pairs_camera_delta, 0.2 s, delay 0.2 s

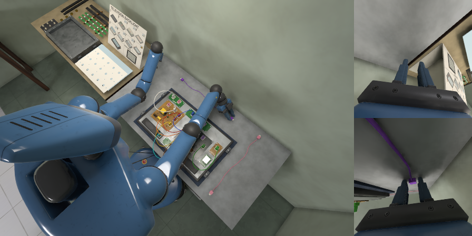R 359 -8 1220, 54 73 43, 71 -67 24, 28. L -162 -421 1348, -17 5 98, -96 -22 -15, 28. Base. Camera 1155, -6 -39 -92

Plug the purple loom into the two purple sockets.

R: position x=+0 y=+1 z=+1 rotation rx=+0.1 ry=+0.0 rz=+0.0 grip=-28 | L: position x=+0 y=+0 z=+0 | base forward=+0 left=+0 turn_left=+0.0
